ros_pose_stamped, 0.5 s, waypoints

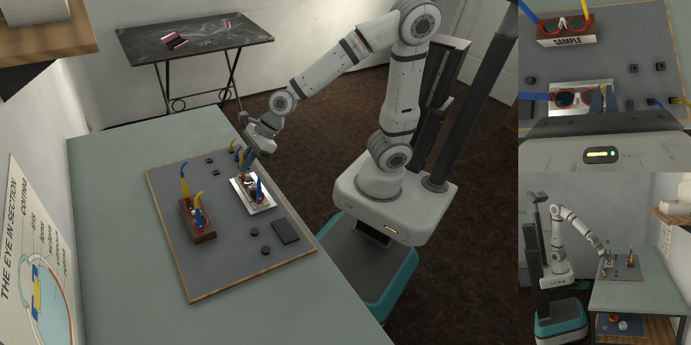R 435 -290 75, 52 -22 -82, -40 -92 0, 5. Base. Camera 987 247 741, -57 -48 -67, -65 76 0
pose: {position: {x: 0.4345, y: -0.2902, z: 0.0748}, orientation: {x: 0.935, y: -0.194, z: 0.291, w: 0.059}}
gripper: {position: 0.0047}
base: {forward: 0.0000, left: 0.0000, turn_left: 0.000}

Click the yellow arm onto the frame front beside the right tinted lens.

pose: {position: {x: 0.4374, y: -0.2904, z: 0.0608}, orientation: {x: 0.935, y: -0.193, z: 0.291, w: 0.060}}
gripper: {position: 0.0000}
